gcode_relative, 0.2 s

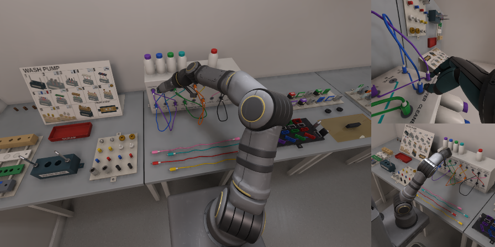R 608 148 205, 68 13 -72, -19 98 0, 11, tips 13 23 104, 13 56 105, 6 37 63. Base. Head -10 51. Camera 15 148 675, 62 -11 -78, -17 -98 0

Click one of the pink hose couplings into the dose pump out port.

G91 G1 X0.2 Y-0.2 Z0.0 A0.0 B0.0 C0.0 S10.4
M100 (base) -4.0 -23.0 0.0
